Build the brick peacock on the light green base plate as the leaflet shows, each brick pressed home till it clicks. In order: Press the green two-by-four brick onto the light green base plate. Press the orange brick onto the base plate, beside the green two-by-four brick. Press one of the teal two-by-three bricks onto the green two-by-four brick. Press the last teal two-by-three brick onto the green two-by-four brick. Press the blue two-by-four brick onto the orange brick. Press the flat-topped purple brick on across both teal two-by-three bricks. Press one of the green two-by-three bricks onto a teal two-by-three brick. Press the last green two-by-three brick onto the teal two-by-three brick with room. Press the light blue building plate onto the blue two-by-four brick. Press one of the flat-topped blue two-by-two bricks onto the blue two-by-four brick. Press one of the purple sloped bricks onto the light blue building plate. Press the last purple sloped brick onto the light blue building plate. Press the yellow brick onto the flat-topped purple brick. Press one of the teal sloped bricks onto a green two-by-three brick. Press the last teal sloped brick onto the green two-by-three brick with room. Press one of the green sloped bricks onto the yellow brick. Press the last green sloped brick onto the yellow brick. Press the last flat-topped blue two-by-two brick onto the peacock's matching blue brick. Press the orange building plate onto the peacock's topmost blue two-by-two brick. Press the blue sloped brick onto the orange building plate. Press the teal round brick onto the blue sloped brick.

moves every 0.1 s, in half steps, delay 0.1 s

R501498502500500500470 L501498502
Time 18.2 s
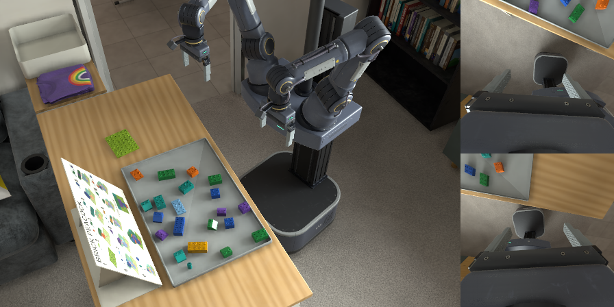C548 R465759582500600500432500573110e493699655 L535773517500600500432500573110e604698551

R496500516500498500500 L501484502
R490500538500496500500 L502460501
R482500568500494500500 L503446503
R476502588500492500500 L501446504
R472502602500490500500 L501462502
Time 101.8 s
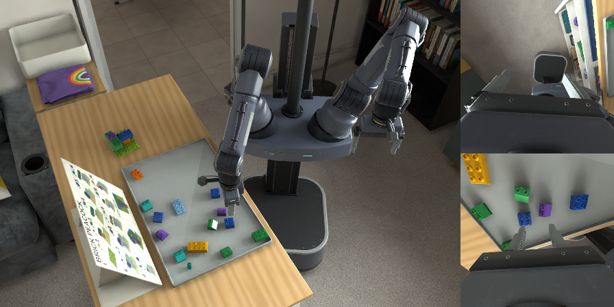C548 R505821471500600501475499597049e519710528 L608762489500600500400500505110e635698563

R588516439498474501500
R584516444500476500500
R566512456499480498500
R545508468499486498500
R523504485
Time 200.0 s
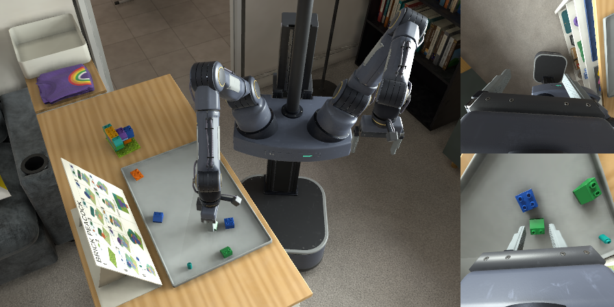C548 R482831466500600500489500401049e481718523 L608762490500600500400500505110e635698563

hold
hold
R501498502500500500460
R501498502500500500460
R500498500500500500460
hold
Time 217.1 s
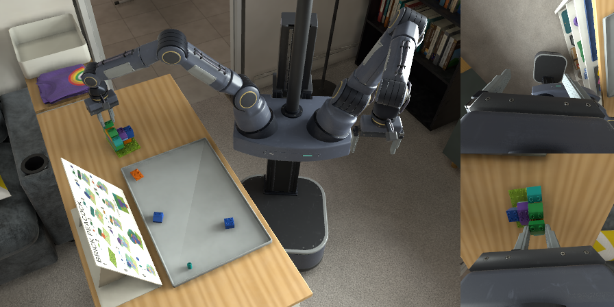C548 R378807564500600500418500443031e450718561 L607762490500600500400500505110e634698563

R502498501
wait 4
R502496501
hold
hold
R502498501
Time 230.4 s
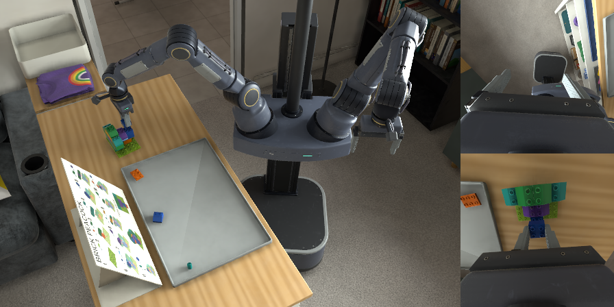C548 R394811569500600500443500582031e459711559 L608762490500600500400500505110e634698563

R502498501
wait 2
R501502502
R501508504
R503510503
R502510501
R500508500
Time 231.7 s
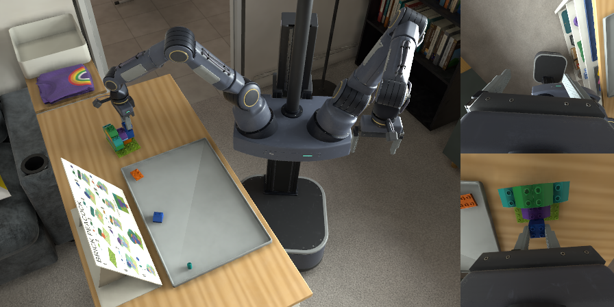C548 R394816569500600500443500582031e457713558 L608762490500600500400500505110e634698563

R500502500
R500502500
R500502500
R501504502
R502506501
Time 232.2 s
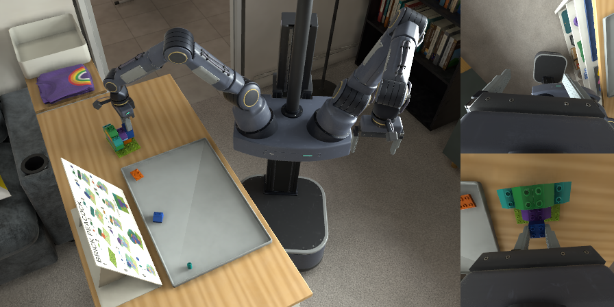C548 R394817569500600500443500582031e456713557 L608762490500600500400500505110e634698563

R502510501
R502516501
R502522501
hold
hold
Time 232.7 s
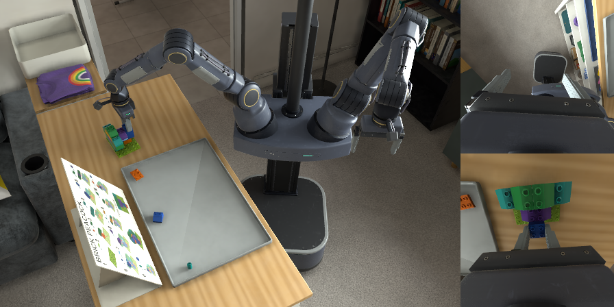C548 R394818569500600500443500582031e455714557 L608762490500600500400500505110e634698563

hold
R502508501
R502502501500500500512
R502500501
hold
hold
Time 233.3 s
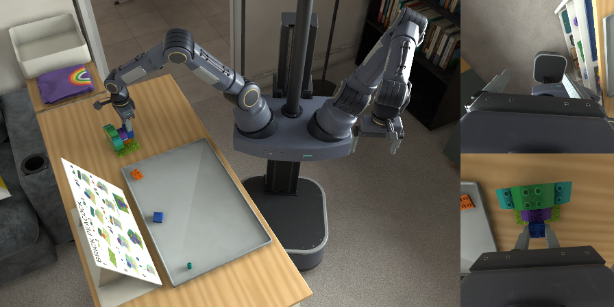C548 R394818569500600500443500582043e456713557 L608762490500600500400500505110e634698563

hold
hold
R501472502
R502448499500500500522
R507442488
R511450472500498500500
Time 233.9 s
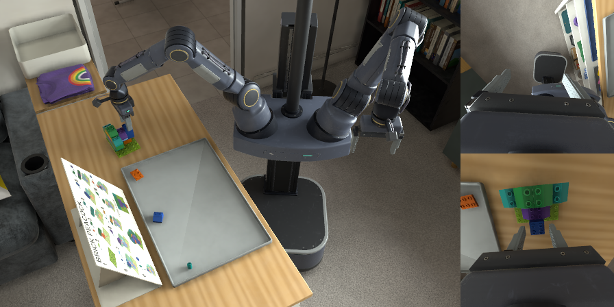C548 R394812569500600500443500582063e460710559 L607762490500600500400500505110e634698563

R519470444500496500500e527484492
R526490417500496500500
R531506401500496500500
R530518404500496500500
R530538404500494500500
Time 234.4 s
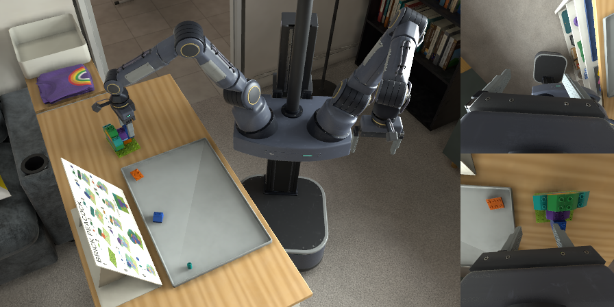C548 R401808547500600500440500580065e466707555 L608762490500600500400500505110e634698563

R529554408500494500500
R528560417
R526560424498496499500
R519548442
R513534461500498500500
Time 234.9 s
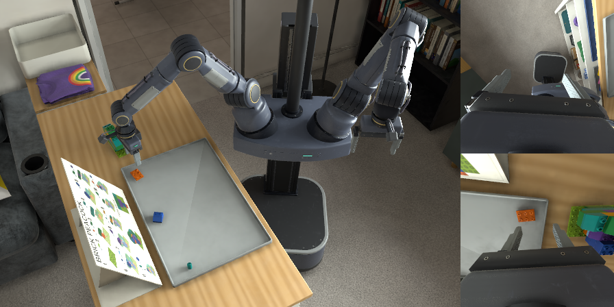C548 R407822526500600500437500578065e464713543 L608762489500600500400500505110e634698563

R508518479
hold
hold
hold
hold
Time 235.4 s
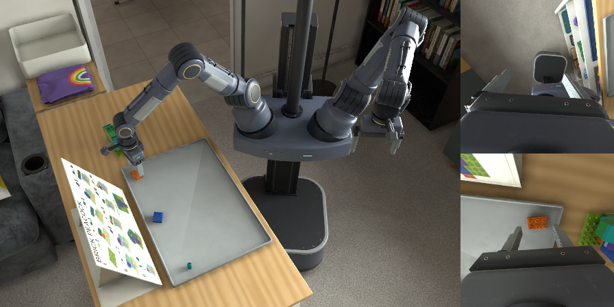C548 R408826522500600500437500577065e464715540 L608762490500600500400500505110e634698563

hold
R501518502
R501536502500498500500
R501540502
R501532502
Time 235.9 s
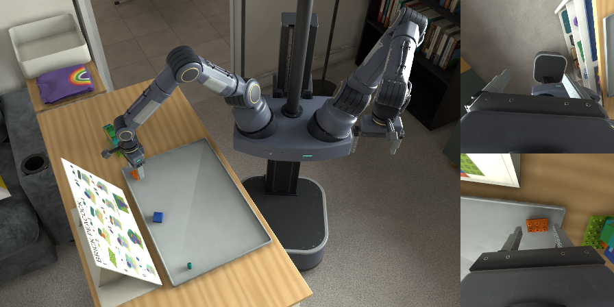C548 R408833522501600500436500577065e461718538 L608762489500600500400500505110e634698563

R501516502
R502504501
hold
R502498501498500501460
R501498502498500501460
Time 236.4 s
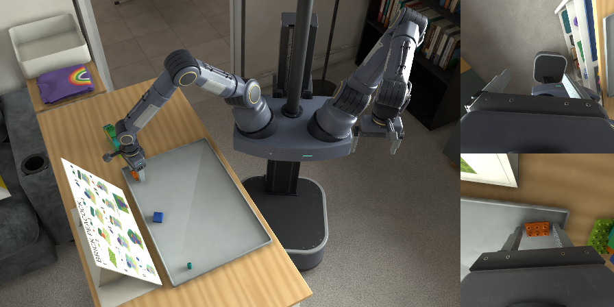C548 R408834522500600500436500577065e460719538 L608762490500600500400500505110e634698563

R501498502500500500460
hold
R501498502500500500460
R501498502500500500490
R501498502501500502490
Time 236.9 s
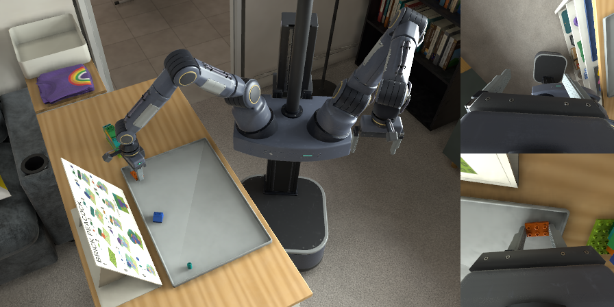C548 R408834522501600500436500577047e460719538 L608762490500600500400500505110e634698563

R502500501501500502490
hold
hold
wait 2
R501478502
R500454506500496500500
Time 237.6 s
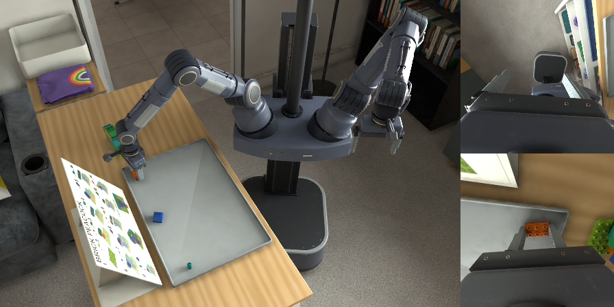C548 R408834522500600500436500577047e461718538 L608762490500600500400500505110e634698563

R497438524500482500500
R491434542500464500500
R486438560500448500500
R482444574500438500500
R480446581500432500500
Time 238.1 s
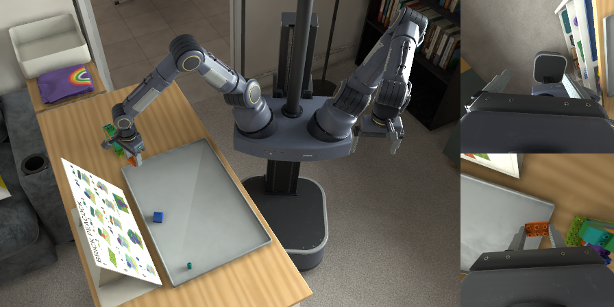C548 R405817534500600500413500549047e464709552 L608762490500600500400500505110e634698563

R481448578500430500500
R481454578500430500500
R480462583500428500500
R481474585500426500500
R482490582500428500500
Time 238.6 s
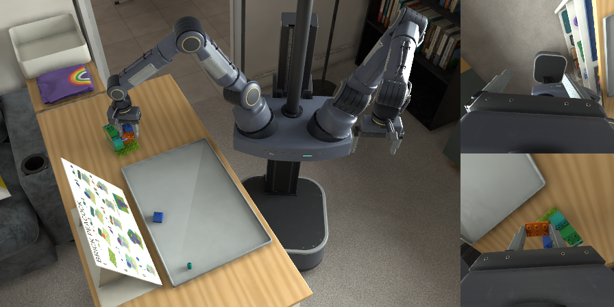C548 R400807554500600500400500491047e465706565 L608762489500600500400500505110e634698563

R482506574500434500500
R484520565501442502500
R490526543501462502500
R497526526500478500500
R500516513500490500500
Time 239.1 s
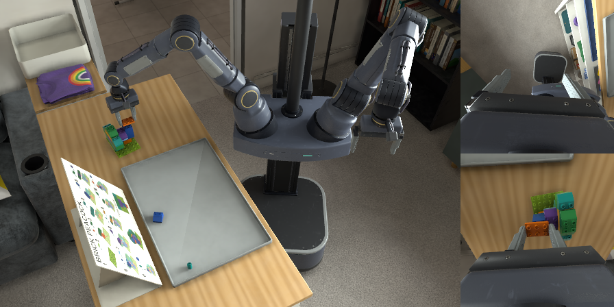C548 R395811570500600500417500444047e460708566 L608762490500600500400500505110e634698563

hold
hold
hold
R502500499
R502504499500498500500
R502506499
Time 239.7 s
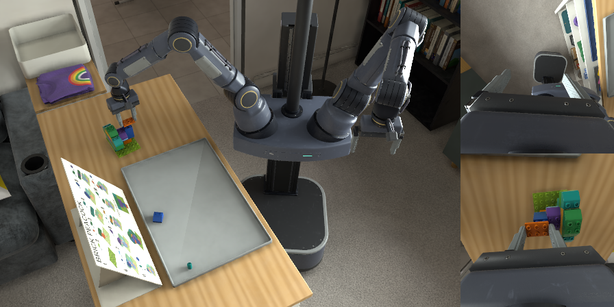C548 R395812570500600500418500443047e459709566 L608762490500600500400500505110e634698563

R501506502
R501504502
R501504502
R502504501
R502504501
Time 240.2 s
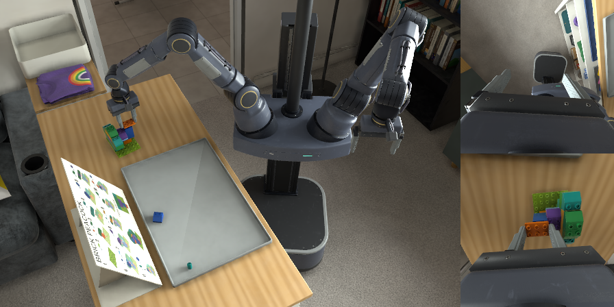C548 R395814570500600500418500443047e458709566 L608762490500600500400500505110e634698563

R502506501
R502512501
R502518501
R502524501
hold
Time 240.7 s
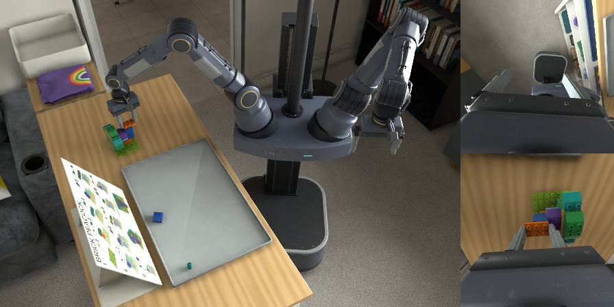C548 R395814570500600499418499443047e458710566 L608762490500600500400500505110e634698563

R502524501501500498500
hold
hold
R502512501
R502502501
R502494501
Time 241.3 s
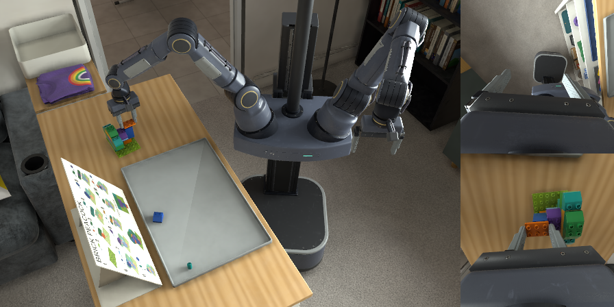C548 R395814570500600500418500443047e458710566 L608762490500600500400500505110e634698563

R501490502500500500500
R501486502
R502488501
R502492501
hold
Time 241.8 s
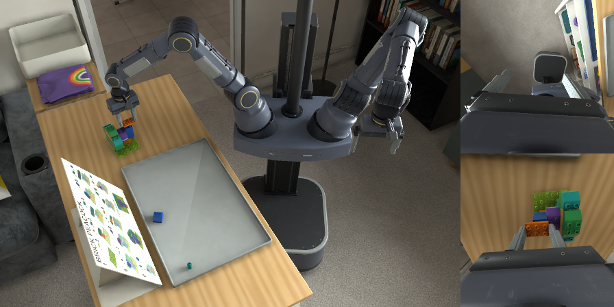C548 R395812570500600500418500443047e459709566 L608762490500600500400500505110e634698563

hold
hold
R501502502
R501506502
R502506501
R502504501
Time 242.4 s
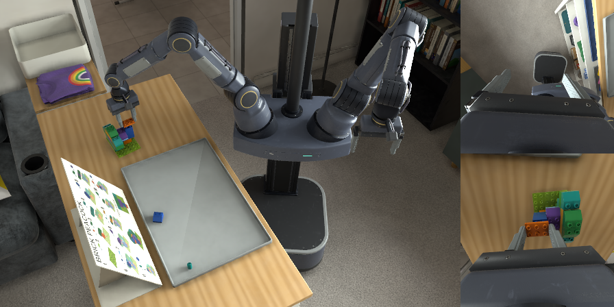C548 R395813570500600500418500443047e459709566 L608762490500600500400500505110e634698563

R502504501
R501504502
R502504499
R502502499
R504500501
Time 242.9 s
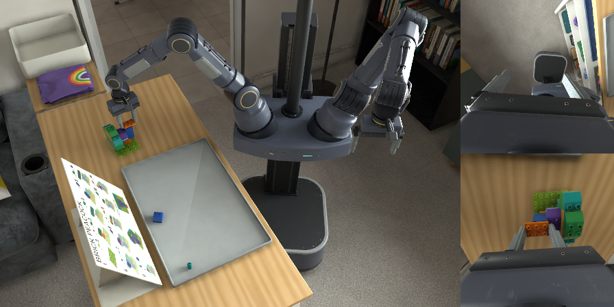C548 R395814570500600500418500443047e458709566 L608762490500600500400500505110e634698563

R503500503
R501500504
R499502504
R499500502
R499500498
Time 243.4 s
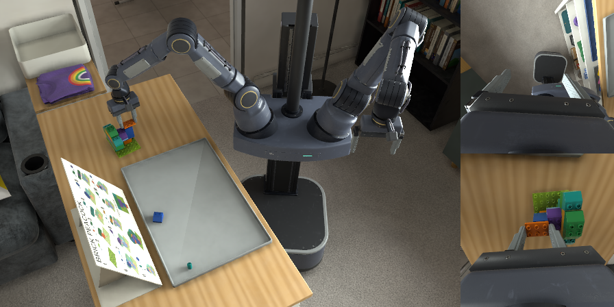C548 R395814570500600500418500443047e458710566 L608762490500600500400500505110e634698563

hold
R504502499
R502506501
R503510503
R503516503
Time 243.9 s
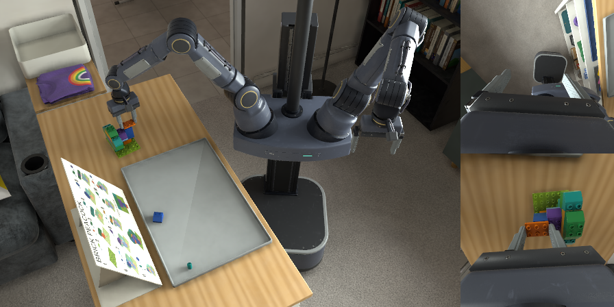C548 R395815570500600500418499443047e458710566 L608762490500600500400500505110e634698563

R502520501
R501516502501502498500e490510486
hold
hold
hold
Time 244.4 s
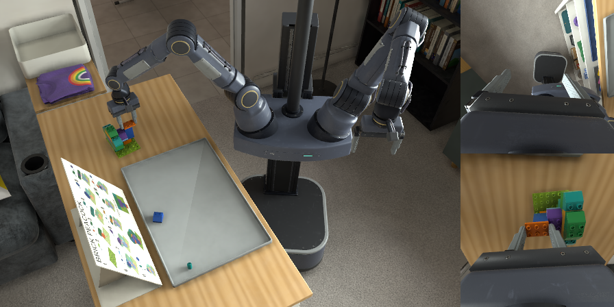C548 R395815570500600500418500443047e457710565 L608762490500600500400500505110e634698563

R502508501
R503502503500500500511
R503500503
hold
hold
R501498502
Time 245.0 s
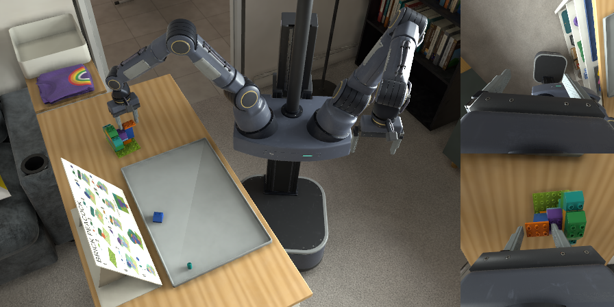C548 R395815570500600500418500443058e458710565 L608762490500600500400500505110e634698563

hold
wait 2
R502474499500500500490
R505452494500502500500
R512454476500506500500
R522468454500510500500
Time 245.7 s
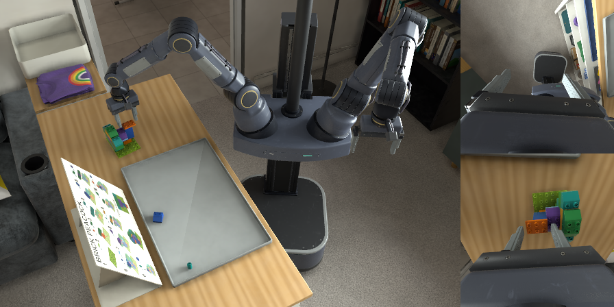C548 R396808568500600500417500445048e462707566 L608762490500600500400500505110e634698563

R531486428500514500500
R538496410500518500500
R541504398500520500500
R542506396500522500500
R542510400499522498500
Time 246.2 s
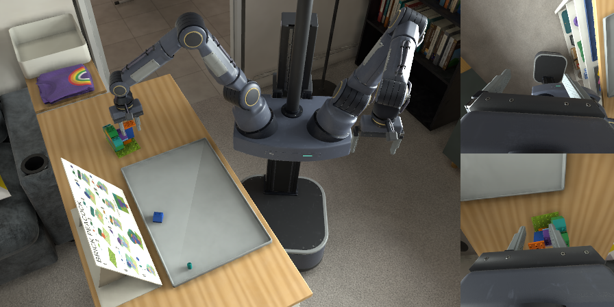C548 R406807544500600500409500459048e467704564 L608762490500600500400500505110e634698563

R542510400498522499500
R541514398498520501500
R542516400500520500500
R542518402500522500500
R542522400500522500500
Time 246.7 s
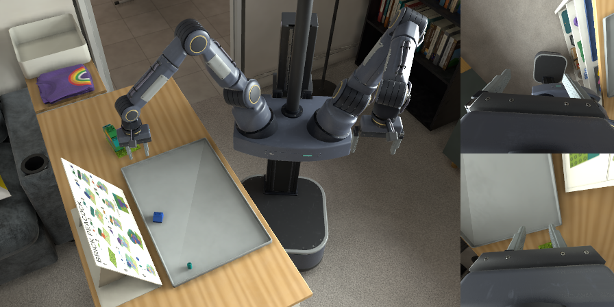C548 R417812516500600500402500478048e468706554 L608762489500600500400500505110e634698563

R540524403500520500500
R540526403498520501500
R540528403498520501500
R540530403498520501500e514534427
R539532405500520500500e518538426
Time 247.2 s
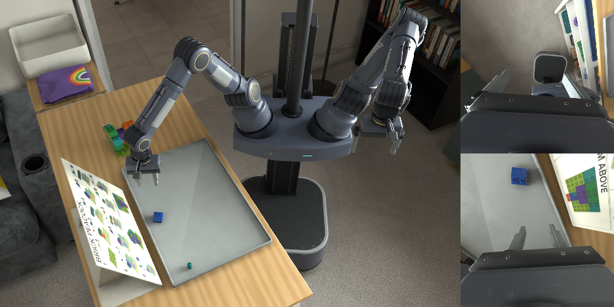C548 R427818492500600500400500495048e470713537 L608762490500600500400500505110e635698563

R536532410500520500500e515540431
R530526431498516501500e512532449
R521518452498510499500e510524464
R512508476e505514482
hold
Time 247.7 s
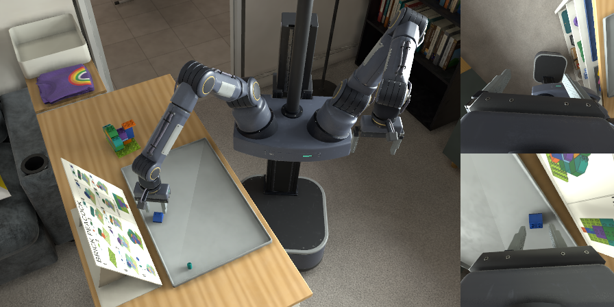C548 R435826473500600500400500509048e473721524 L608762489500600500400500505110e635698563

hold
hold
hold
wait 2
R499498502
hold
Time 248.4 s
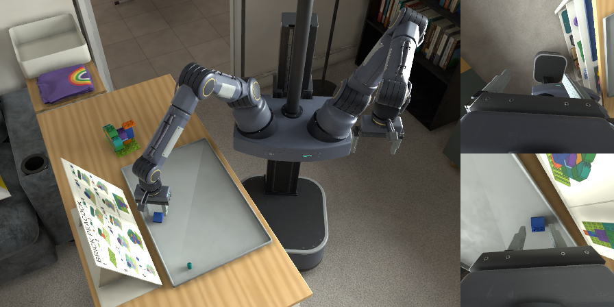C548 R435826473500600500400500509048e473721524 L608762490500600500400500505110e635698563

hold
hold
R501514502
R501530502
R501532504
R501524502
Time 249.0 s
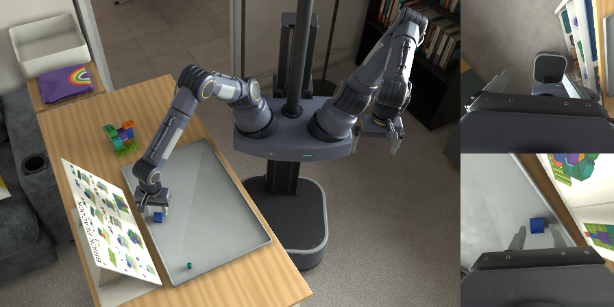C548 R434831473500600500400500509048e472723522 L608762489500600500400500505110e635698563

R501512502
hold
R501498502
R501498502501500502460
R501498502501500502460
R501498502500500500460
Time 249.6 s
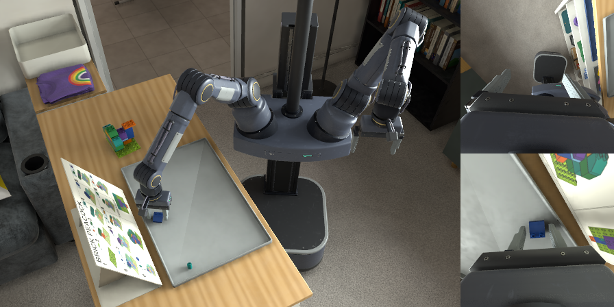C548 R434832473500600500400500509045e472724522 L608762490500600500400500505110e635698563

R501498502500502500460
R501498502500500500469
hold
hold
hold
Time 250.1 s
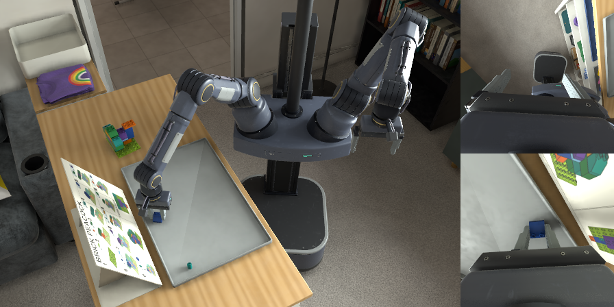C548 R434833473500600500400500509031e472724522 L608762490500600500400500505110e635698563

R501500502
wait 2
R501476502500502500500
R500452506500506500500
R495444518498520501500
R489454532500538500500
R481464549500556500500
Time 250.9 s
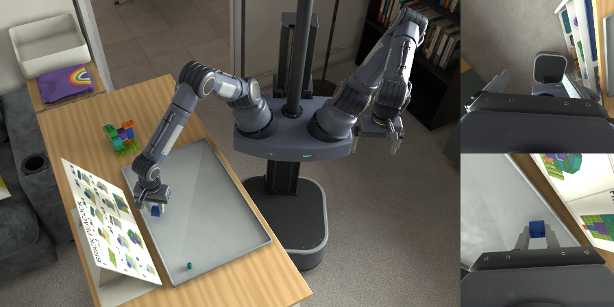C548 R433823477500600500403500524031e473719527 L608762490500600500400500505110e635698563

R476472559500570500500
R474476566500576500500
R475478566499576498500
R475480564500576500500
R474480566500576500500
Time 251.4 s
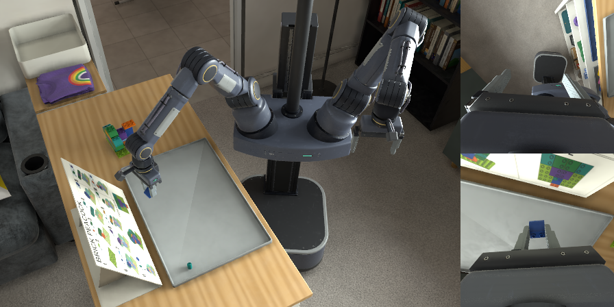C548 R425816495500600500446500584031e475712534 L608762490500600500400500505110e635698563

R475480566500576500500
R475480566502578499500
R475482564502576499500e507492508
R474484566500578500500e507492508
R474486566500576500500e503494510
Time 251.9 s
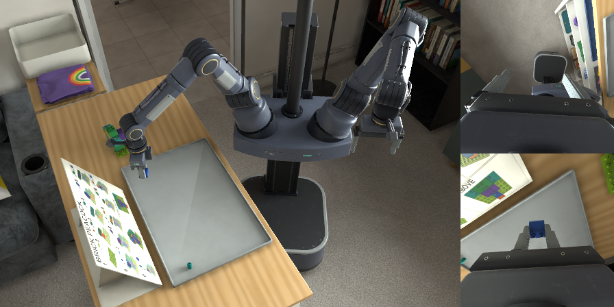C548 R418812512500600500515500599031e476709539 L608762489500600500400500505110e634698563

R474486566500576500500e500496508
R474486566500578500500e499498504
R475488566500576500500
R474488566500576500500
R475488566500576500500
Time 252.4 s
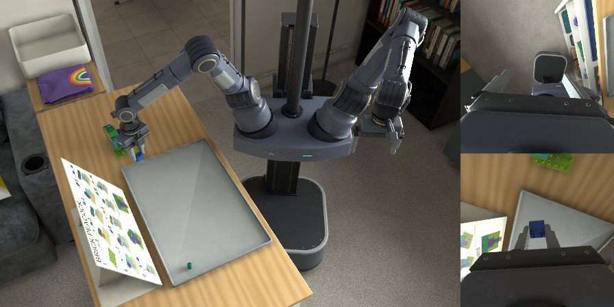C548 R411809527500600500571500570031e476708540 L608762490500600500400500505110e634698563

R475488566500576500500
R475490566500576500500
R474488566502578499500
R473488564502576501500
R475488564501574502500
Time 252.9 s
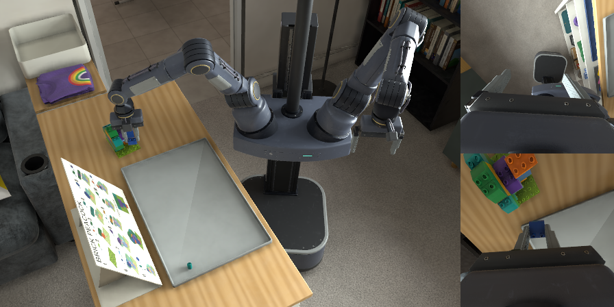C548 R403806546500600500600500498031e472711539 L608762489500600500400500505110e634698563

R475490566500576500500
R474490566500578500500
R474494566500576500500e467530487
R475502564501574502500e463534488
R478512559501568502500e460534493
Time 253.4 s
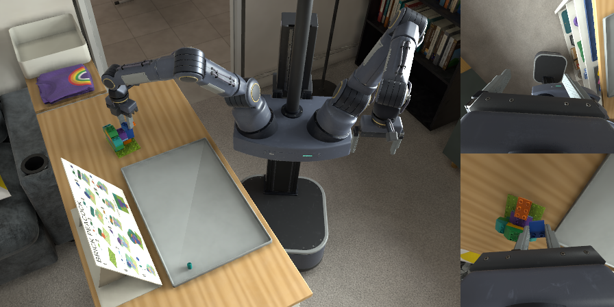C548 R396805562500600500579500439031e464717536 L608762489500600500400500505110e634698563

R482518547500554500500e463530496
R489518534500538500500e472524498
R496510516501518502500e487512498
R500502506498506501500
hold
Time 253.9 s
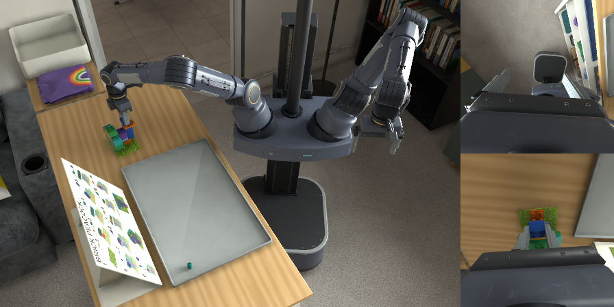C548 R393808569500600500557500418031e458722535 L608762489500600500400500505110e634698563

R502498501500500500500
R502498501
hold
R502502501
R502504501
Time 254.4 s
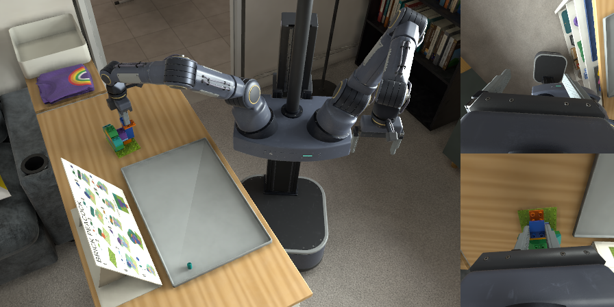C548 R393809569500600500557500418031e458722535 L608762489500600500400500505110e634698563

R502504501
R502504501
R503504503
R503504503
R501504502
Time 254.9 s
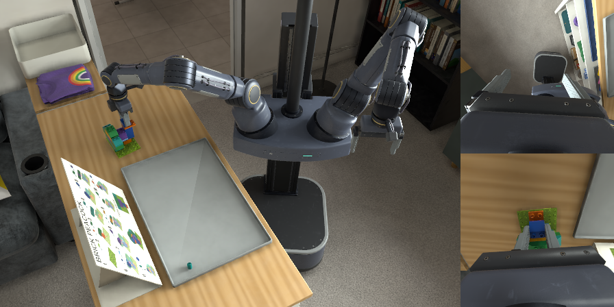C548 R393810569500600500557500418031e458723535 L608762489500600500400500505110e634698563

R501504502
R502506501
R502512501
R502518501
R500524500
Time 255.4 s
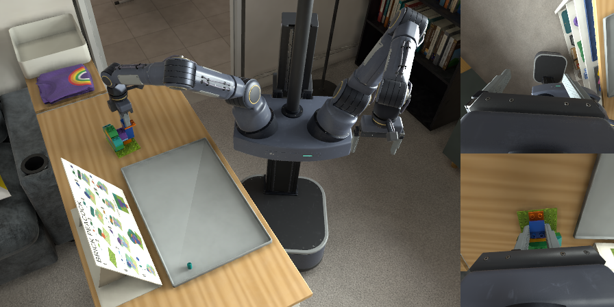C548 R393811569500600500557500418031e457723535 L608762490500600500400500505110e634698563

R500526500
hold
hold
R500512500
R500502500
R502488501
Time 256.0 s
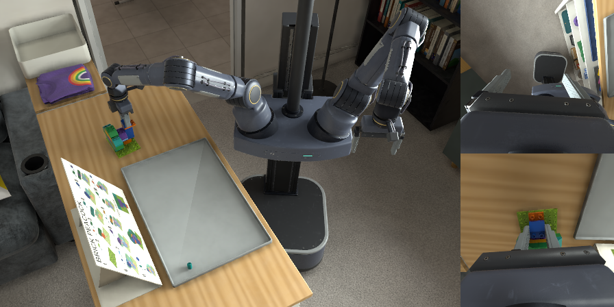C548 R393812569500600500557500418031e457724535 L608762490500600500400500505110e634698563

R502482501
R502482501
R501486502
hold
R501494504
